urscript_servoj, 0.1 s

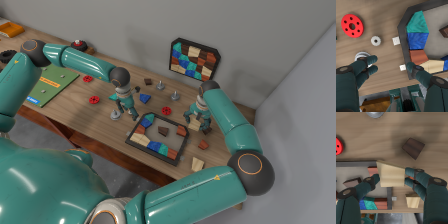R joints 125 78 -108 93 111 -76 123, 528 -311 974, 2 1 -100, 3 -100 -1, 47, tips 0 -32 145, 12 32 146, -12 31 146. L joints 121 42 -85 100 -75 81 -26, 441 -3 964, 0 -1 -100, -31 -95 1, 58, tips 0 38 145, 12 -37 146, -12 -37 147. Torso joints 435. Base. Camera 98 -312 1610, 55 18 -81, 41 -91 7
servoj([2.1864, 1.3552, -1.8771, 1.6283, 1.9422, -1.3294, 2.1532]) # right
rq_move(161) # right
set_thumb([0.000, -0.032, 0.145]) # right
set_index([0.012, 0.032, 0.146]) # right
set_middle([-0.012, 0.031, 0.146]) # right
servoj([2.1062, 0.7258, -1.4912, 1.7437, -1.3092, 1.4072, -0.4542]) # left
rq_move(137) # left
set_thumb([0.000, 0.038, 0.145]) # left
set_index([0.012, -0.037, 0.146]) # left
set_middle([-0.012, -0.037, 0.147]) # left
set_torso([0.435])
set_base([0.000, 0.000, 0.0000])

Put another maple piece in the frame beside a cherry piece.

servoj([2.2169, 1.4380, -1.8663, 1.8439, 1.9105, -1.3229, 2.2920]) # right
rq_move(191) # right
set_thumb([0.000, -0.020, 0.142]) # right
set_index([0.012, 0.022, 0.145]) # right
set_middle([-0.012, 0.023, 0.145]) # right
